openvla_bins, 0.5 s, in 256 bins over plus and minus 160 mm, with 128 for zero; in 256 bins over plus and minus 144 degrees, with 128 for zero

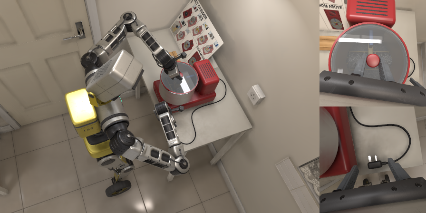R 67 72 1540, 27 30 91, 38 84 -39, 76. L 110 -172 1498, 44 32 84, 18 89 -43, 31. Base. Camera 1491, 7 -46 -89

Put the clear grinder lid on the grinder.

128 128 128 128 128 128 176 127 132 136 128 128 128 1 128 128 128
